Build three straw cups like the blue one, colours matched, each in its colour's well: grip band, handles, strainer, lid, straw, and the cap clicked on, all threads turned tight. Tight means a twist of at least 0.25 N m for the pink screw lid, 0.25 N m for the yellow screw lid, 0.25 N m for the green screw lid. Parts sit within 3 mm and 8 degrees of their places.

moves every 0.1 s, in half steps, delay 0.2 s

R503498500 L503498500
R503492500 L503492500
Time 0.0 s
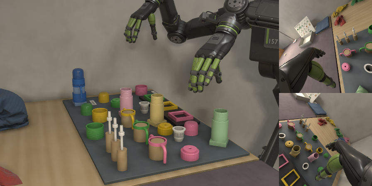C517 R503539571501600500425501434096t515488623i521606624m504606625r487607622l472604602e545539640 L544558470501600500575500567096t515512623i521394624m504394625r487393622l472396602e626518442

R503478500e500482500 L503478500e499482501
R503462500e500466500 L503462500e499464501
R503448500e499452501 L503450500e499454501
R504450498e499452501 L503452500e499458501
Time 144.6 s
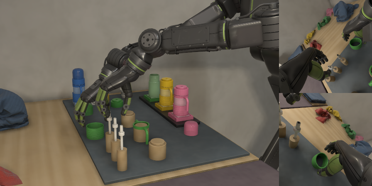C517 R461601510500600500414501448073t515503625i521591625m504590625r488591622l472592608e531541581 L481579470500600500600500502029t515476624i521432625m504431625r487431622l472429610e576516441

hold
R501502499t500504500i500495500m500495500r500496500l500495501
R501510499
R501516499t500504500i500495500m500495500r500496500l500494501
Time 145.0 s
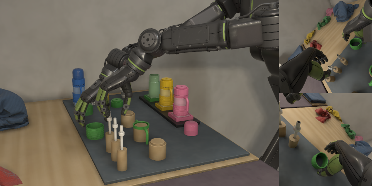C517 R461601511500600500414500449072t515503625i521590625m504590625r488591622l472592608e531541581 L481578470500600500600500502029t515476624i521432625m504431625r487431622l472429610e576516441

R503520500t500504500i500495500m500495500r500495500l500495500
R503516500t500504500i500495500m500495500l500496500
R503508503t500504500i500495500m500495500r500495500l500496500
Rt500504500i500495500m500495500r500495500l500496500
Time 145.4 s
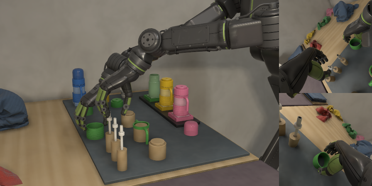C517 R461605510500600500414500449060t515508625i521583625m504583625r488584622l473583609e532542579 L481579470500600500600500502029t515476624i521432625m504431625r487431622l472429610e576516441

Rt500499500i499500500m500495500r500495500l500496500
R503498500t500504500i500498500m500499500r500495500l500497500
Rt501514499i500494500m500498500
Rt501524497i500489499m500496499
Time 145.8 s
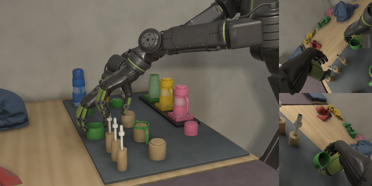C517 R461606510500600500414500449056t515509625i521580625m504579626r488578622l473579609e532542579 L481578470500600500600500502029t515476624i521432625m504431625r487431622l472429610e576516441

Rt501524496i500488498m500494498
Rt501524496i499485498m500491498r500497500l500497500
hold
Ri499484498
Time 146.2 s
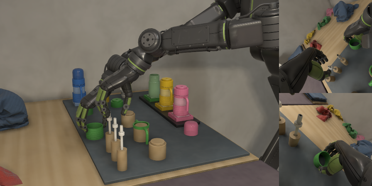C517 R461606510500600500414500449053t515513624i521580625m504580625r488576622l473578609e532542579 L481579470500600500600500502029t515476624i521432625m504431625r487431622l472429610e576516441

R504488504
R508468509
R516450525
R528442549e493496580
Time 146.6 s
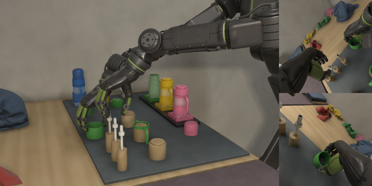C517 R461604510500600500414500448053t515513624i521580626m503580625r488573622l472575609e532542579 L481579470500600500600500502029t515476624i521432625m504431625r487431622l472429610e576516441

R541442571e497494599
R546448581
R547452585
R549456586
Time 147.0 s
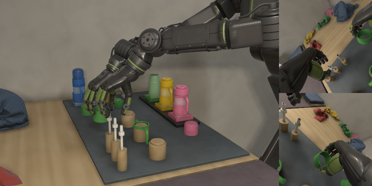C517 R468593522499600500414499449053t515513624i521580626m503580625r488573622l472575609e532542596 L481578470500600500600500502029t515476624i521432625m504431625r487431622l472429610e576516441

R550460588
R550464588
R550464588
R550466588
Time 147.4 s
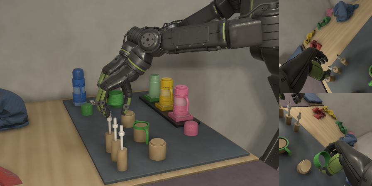C517 R478584541499600500414499449053t515513624i521580626m503580625r488573622l472575609e536540618 L481579470500600500600500502029t515476624i521432625m504431625r487431622l472429610e576516441

R550466588
R551468591
R552470589
R550472588
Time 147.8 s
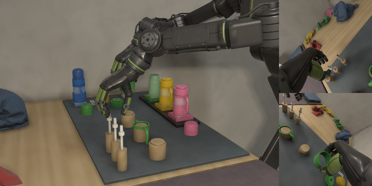C517 R489577560499600500414499449053t515513624i521580626m503580625r488573622l472575609e545532639 L481578470500600500600500502029t515476624i521432625m504431625r487431622l472429610e576516441

R550474588
R551476591
R551480591
R552482592
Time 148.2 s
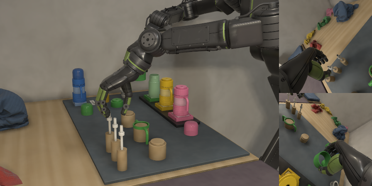C517 R499571580500600500414500449053t515513624i521580626m503580625r488573622l472575609e558515657 L481578470500600500600500502029t515476624i521432625m504431625r487431622l472429610e576516441

R552488589e570380517
R549496586e563400505
R539508570
R525518547
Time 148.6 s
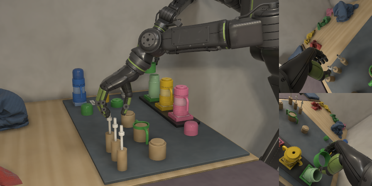C517 R511569600500600500414500448053t515513624i521580626m503580625r488573622l472575609e574487664 L481579470500600500600500502029t515476624i521432625m504431625r487431622l472429610e576517441

R514520523
R506508508
hold
R504498498
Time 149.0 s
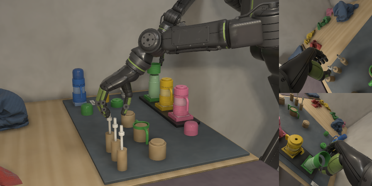C517 R515572609500600500414500448053t515513624i521580626m503580625r488573622l472575609e581478664 L481579470500600500600500502029t515476624i521432625m504431625r487431622l472429610e576516442

hold
R505500497
R507502495
R507510493
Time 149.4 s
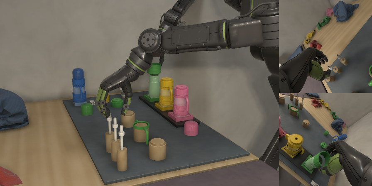C517 R515572609500600500414500449053t515513624i521580626m503580625r488573622l472575609e581478664 L481578470500600500600500502029t515476624i521432625m504431625r487431622l472429610e576516441

R505520494
R503528497
R503532500
R503530500
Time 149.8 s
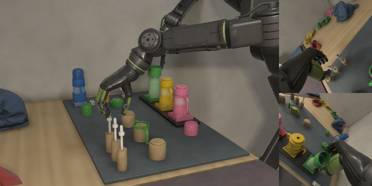C517 R516577608500600500414500449053t515513624i521580626m503580625r488573622l472575609e579483665 L481578470500600500600500502029t515476624i521432625m504431625r487431622l472429610e576516441

R503524500
R504528498
R504538498
R501546499
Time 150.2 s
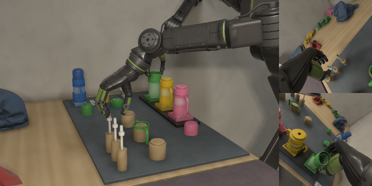C517 R516584609500600500414500448053t515513624i521580626m503580625r488573622l472575609e577488665 L481578470500600500600500502029t515476624i521432625m504431625r487431622l472429610e576516441

R501550499
R503544500
R503534500
R504524498
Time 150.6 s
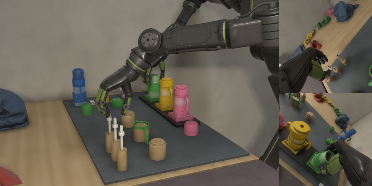C517 R516595608500600500414500448053t515513624i521580626m503580625r488573622l472575609e573495665 L481579470500600500600500502029t515476624i521432625m504431625r487431622l472429610e576516441

R504514498
R503506500
hold
hold
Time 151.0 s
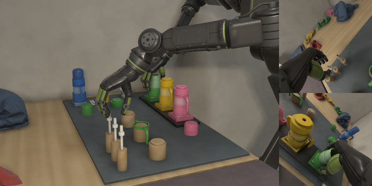C517 R516598608500600500414500448053t515513624i521580626m503580625r488573622l472575609e572498665 L481578470500600500600500502029t515476624i521432625m504431625r487431622l472429610e576516441

Rt501518498i500488499m501493499 L500514497t500496500i500503500m500505500r500505500l500506500
R504496498t500506500i500496500m500498500 L500532497
Rt500499500i500501500m500501500r500501500l500501500 L501540499t500496500i500503500m500505500r500505500l501506499
R503492500t500497500i500503500m500503500r500504500l500504500 L501536499t500496500i500504500m500505500r500506500l501506499
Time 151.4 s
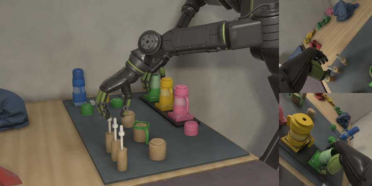C517 R516598608500600500414500448054t515512625i521581626m504580626r488573622l472575609e572498665 L481582470500600500600500502024t515473624i521434625m504435625r487434622l472433610e576518442

R504474498t500495500i500505500m500505500r500506500l500506500 L503524497m500505500r500505500l500506500
R504454498t500491500i500509500m500509500r500514500l501512500 L504510498t500497501i500504501m500505500r500506500
R503432500t500494500i500506500m500507500r500513500 Lt500497500i500504500m500505499r500506500l500505500
R503420500 Lt500495500i500505500m500505500r500506500l500506500
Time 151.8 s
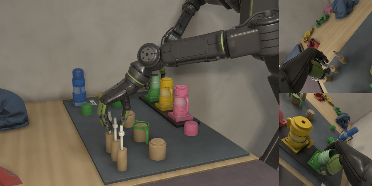C517 R516595608500600500414500448062t515508625i521585626m503584626r488578622l472580610e573496665 L481588470500600500600500502016t515469624i521437625m504440625r487440622l472440609e575521444

R504426498t501500500l500504499 Lt500494500i500506500m500505500r500506500l500505500
R503442497l499503499 L501498499t500499500i500502500m501500500r500503500
R503468497t500501500 Lt500494498i499502499m500501499l501500500
Lt501489496i499504498m500502498
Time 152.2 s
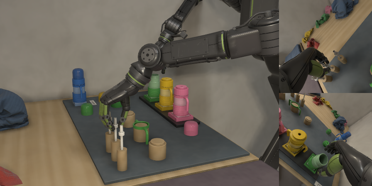C517 R516580608500600500414500449072t515503625i521590626m503590626r488589622l473590609e578486665 L481588470499600500600501502009t515467625i522441626m504445626r487447622l472446609e575521444

R503498500 Lt501486495i499506497m500504498
Lt501488496i500507497
R500496500t500504500i500497500m501496500r500497500l500498500 L503494500t501488496i500509497m501505498r500501500l500501500
R484490499 L504476498
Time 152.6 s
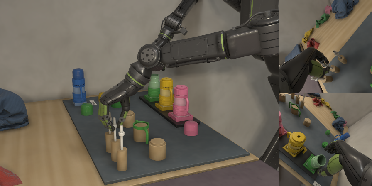C517 R516577608500600500414500448071t515504625i521590626m503590626r488589622l473590609e579483665 L481588470500600500600500502008t515465624i521441625m504444625r487448622l473445609e575521444

R463484499499498501500i500497500 L503452500
R436492499500494500500t500502500i500500499e467528495 L503424500
R412504499500492500500t500507500i500497500m500498500 L503406500501502499500
R402516499500492500500t500501500i500499500m500499500 L506404508501504499500
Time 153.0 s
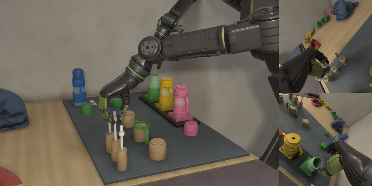C517 R510576609500600500415500447064t515507625i521587626m504586626r488587622l473584610e578483664 L481581470499600500600501502008t515465624i522441625m504444625r487449622l473446609e576519443

R401522500501492501500t500499500 L512410519500508500500
R404526500500492503500 L522424544500512500500
R404530500500490503500 L532436569500516500500
R406536500501490501500 L539452583500518500500
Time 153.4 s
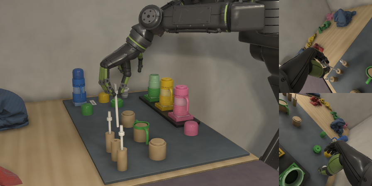C517 R488580609501600500418500442061t515509625i521585626m504585626r488587622l473584610e568500663 L482562473499600500600501498008t515465624i522441625m504444625r487449622l473446609e576509439

R409542500501492501500e440588438 L542464588500520500500
R416550498501492501500 L542472591500522500500
R428554497501492501500 L542476594500522500500
R456550498 L542480594501522499500
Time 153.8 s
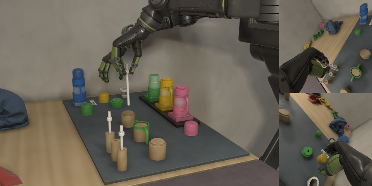C517 R467590609501600499422500437062t515509625i521585626m504585626r488587622l473584610e556522653 L490552492499600500599501484008t515465624i522441625m504444625r487449622l473446609e575504439

R479538500503498503500 L544482595501524499500
R493520502 L547484598500526500500
L545488597500526500500
L542490597500524500500
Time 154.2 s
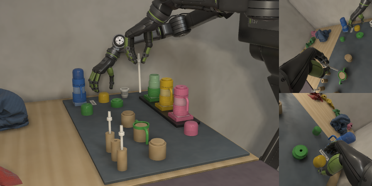C517 R458600609501600500424501435062t515509625i521585626m504585626r488587622l473584610e547532640 L499548513500600500594500466008t515465624i522441625m504444625r487449622l473446609e572501444

L541492595500524500500
L541494595500524500500
L542496594501524499500
L544498595501522499500t501488497m500506498
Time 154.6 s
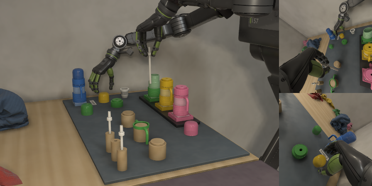C517 R458601609500600500424500435062t515509625i521585626m504585626r488587622l473584610e547533640 L508547535500600499586500449008t515465624i522441625m504444625r487449622l473446609e567500453

L544500595501522501500
L544502595501522501500
L542504594500520500500
L539508591500518500500e486510576
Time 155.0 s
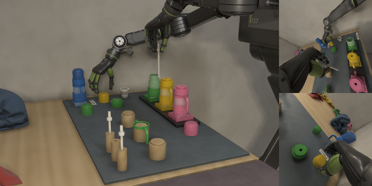C517 R458601609500600500424500435062t515509625i521585626m504585626r488587622l473584610e546533640 L517547556500600500576500435008t515465625i522441625m504445626r487449622l473446609e562500466

L539512586500516500500e491518570
L530514562501510501500e495514554
L519514539501506501500e498508536
L511510515e500510518
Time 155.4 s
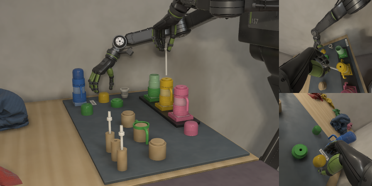C517 R458601609500600500424500435062t515509625i521585626m504585626r488587622l473584610e547533640 L525549576500600500567500426008t516465625i522441625m504445626r487449622l473446609e559502481

hold
hold
L501498499
hold
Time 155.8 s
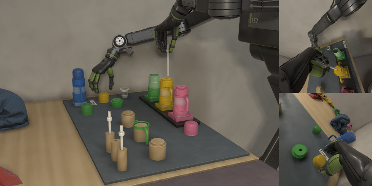C517 R458600609500600500424500435062t515509625i521585626m504585626r488587622l473584610e546533640 L527551580500600500566500425008t516465625i522441625m504445626r487449622l473446609e559503485

L500496500500500503500
L497498497
L500502497
L503506497499500501500
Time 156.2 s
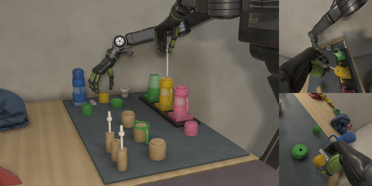C517 R458601609500600500424500435062t515509625i521585626m504585626r488587622l473584610e546533640 L526551580499600500566501425008t516465625i522441625m504445626r487449622l473446609e559503485

L503512497
L503518500
L503528500
L504536498
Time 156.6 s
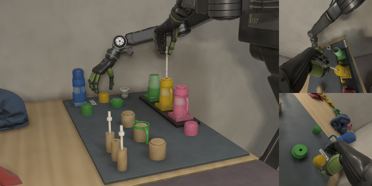C517 R458601609500600500424500435062t515509625i521585626m504585626r488587622l473584610e546533640 L526553579498600499566501425008t516465625i522441625m504445626r487449622l473446609e559504485

L503548497
L503556497e506550505
L501558499e510564504
L501556499e513566506
